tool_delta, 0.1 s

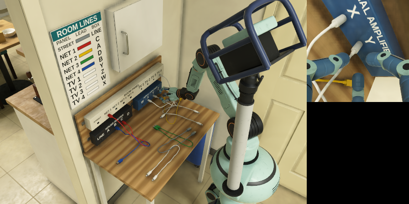R 52 1096 1371, -70 50 52, 31 -44 84, 27, tips 0 -22 146, 18 11 146, -18 11 147. Base. Camera 1200, 0 64 76, 100 1 0

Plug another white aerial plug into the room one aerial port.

R502502487500500500491t500504500i496498500m504497500 B500500500
